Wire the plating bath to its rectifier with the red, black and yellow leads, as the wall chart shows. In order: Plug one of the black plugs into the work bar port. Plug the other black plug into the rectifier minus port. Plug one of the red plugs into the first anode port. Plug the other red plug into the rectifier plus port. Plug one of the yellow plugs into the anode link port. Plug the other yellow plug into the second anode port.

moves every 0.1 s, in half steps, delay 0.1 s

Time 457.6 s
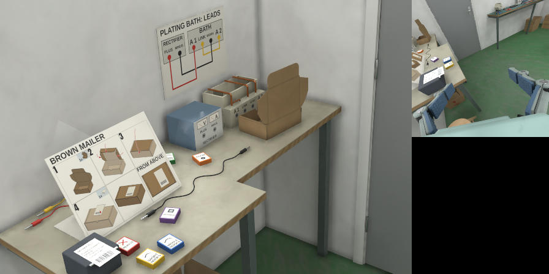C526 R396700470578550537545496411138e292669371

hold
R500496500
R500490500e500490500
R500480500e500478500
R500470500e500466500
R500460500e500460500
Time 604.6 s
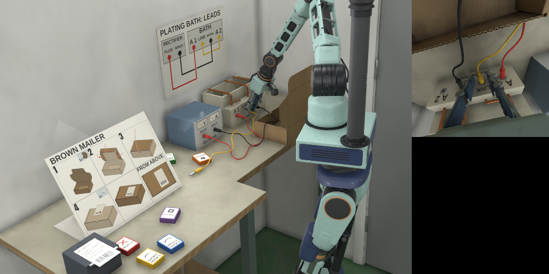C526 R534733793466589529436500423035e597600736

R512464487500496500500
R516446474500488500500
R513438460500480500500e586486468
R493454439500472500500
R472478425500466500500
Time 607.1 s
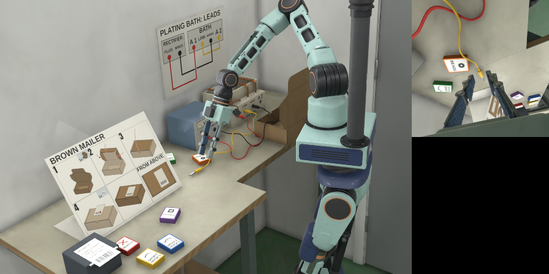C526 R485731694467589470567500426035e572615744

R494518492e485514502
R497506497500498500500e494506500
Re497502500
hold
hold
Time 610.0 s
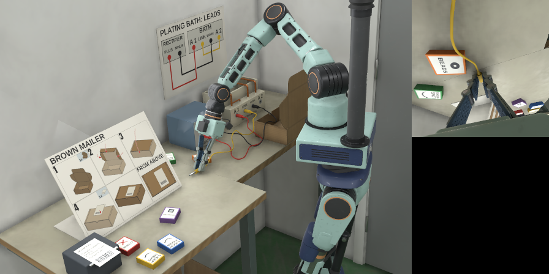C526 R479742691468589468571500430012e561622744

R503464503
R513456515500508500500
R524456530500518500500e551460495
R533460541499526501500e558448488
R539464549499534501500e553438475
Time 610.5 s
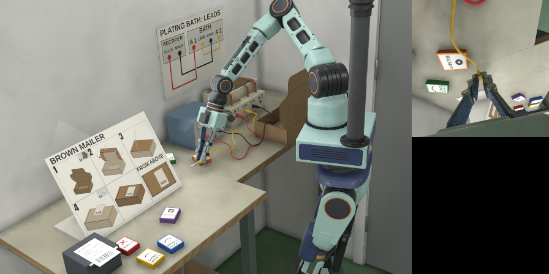C526 R483732695465589471564500423012e571612742

R542468552500536500500e547434467
R543470556499536499500e547438464
R549470567499534499500e561452472
R555470578500532500500e579470483
R557472585500532500500
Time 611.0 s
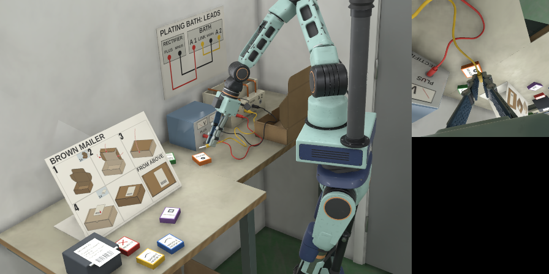C526 R495724712457589484536500407012e588597734

R556476587500530500500
R556480590500530500500
R559484590500530500500
R560486591501528499500
R560488591501526499500e569512490
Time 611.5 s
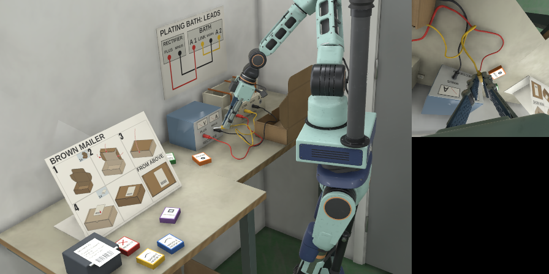C526 R511718735454589496508500400012e608595729

R560492591500526500500e562514492
R560494591500530500500e548506487
R559496590500528500500e539504487
R562500590501528499500e534508490
R563504588501528499500e531510493
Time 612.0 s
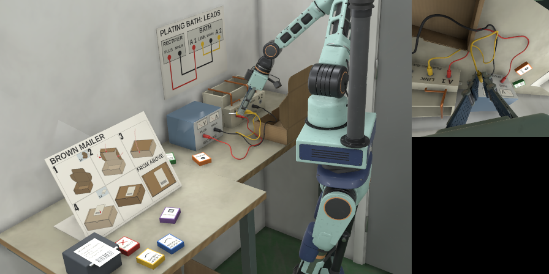C526 R527716759455589507483499402012e622599727

R563506588500528500500e524508495
R563510588500530500500e514506499
R564516587501532499500e507506504
R560524583501528499500
R555530578503524500500
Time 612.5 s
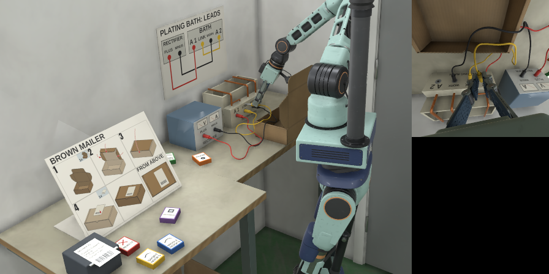C526 R544719783459589519457499410012e628603728

R551534574503522500500
R546536565501520499500
R545538560501520499500
R540538556500520500500
R532530545501514501500
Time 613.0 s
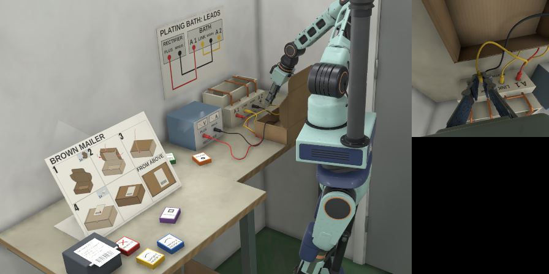C526 R557729801463589527440499420012e628610734

R521520530501508499500
R512510517501504499500
R503504506
R501502501
hold
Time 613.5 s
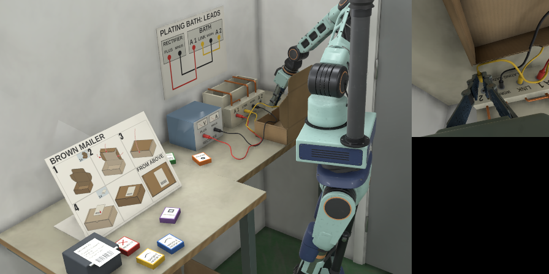C526 R561733807465589529435500424012e628613735

hold
hold
hold
hold
hold
R496496507500502500500
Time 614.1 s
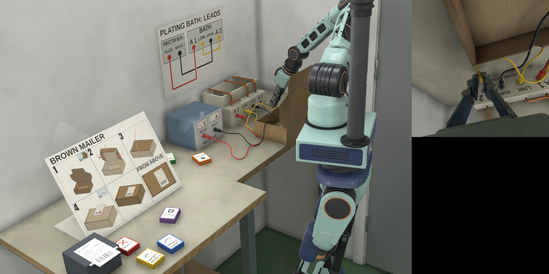C526 R561733807465589529436500424012e628613735

R495494514500504500500
R492496517
R491498513500502500500
R489498509
R489498509
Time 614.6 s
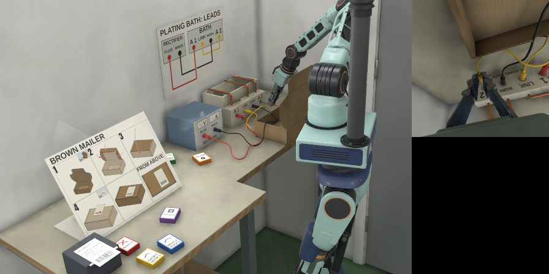C526 R559732810466589530434500425012e626614737

R489500509e495508506
R489500509e495508506
R489500509e493506507
R488498510e492504506
R489500509e492504506
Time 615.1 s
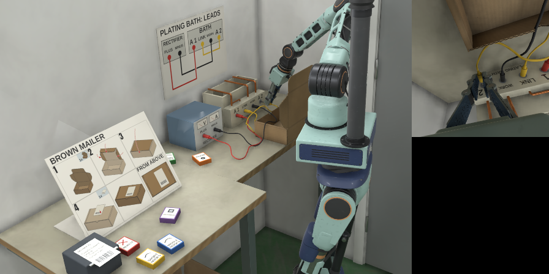C526 R556732813466589529434500425012e624615739

R489498509501500501500e493504505
R485498511503500503500e495506506
R482498513
R483496512503500503500
R481496515
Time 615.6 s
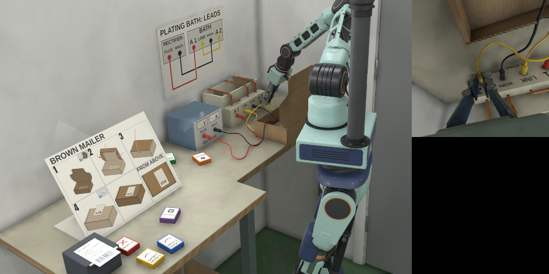C526 R555732814466589529434500425012e623616740

R478496518
R477496516
R475498518
R479498516
R482498513
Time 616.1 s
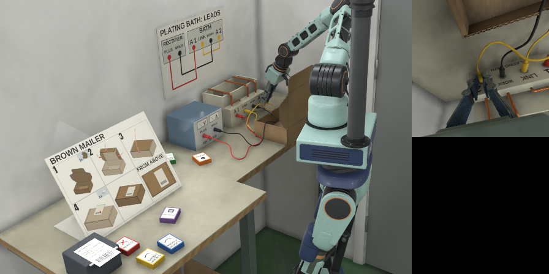C526 R552732816466589529434499425012e622618741

R483498512
R483498512
hold
R486498509
R492500506503500503500
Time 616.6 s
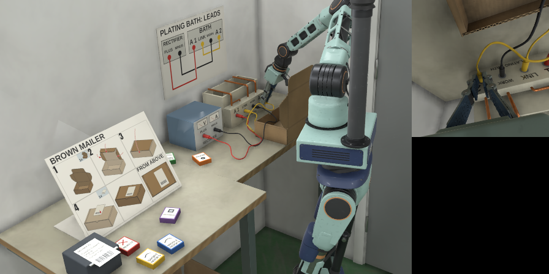C526 R552732816466589529434500425012e621617741

R497500503501502501500
R500500500
R501500499
R501500499500500500500
hold
